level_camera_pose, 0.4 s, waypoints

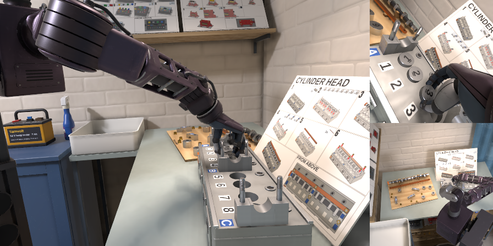R 101 212 589, 2 100 -2, 94 -1 34, 30, tips 12 17 104, 21 59 106, 5 60 105, -9 36 47, -18 35 43. Base. Camera 294, -1 21 98, 100 5 0
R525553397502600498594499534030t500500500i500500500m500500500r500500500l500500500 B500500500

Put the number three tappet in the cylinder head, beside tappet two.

R525553397502600498594499534047t500493500i499512499m500507500r500499503l501498503
